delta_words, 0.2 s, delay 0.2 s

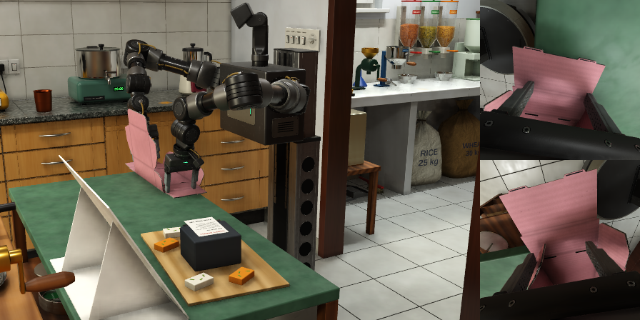R -358 574 2187, 17 94 -30, 87 1 49, 83. L -198 601 1896, -11 97 21, -88 0 -47, 84. Base. Camera 618, 0 26 97, 100 0 0

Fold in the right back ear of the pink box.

R right 28 up 3 near 32 tipaway 0 close 16 L down 8 tipaway 0 B500500500
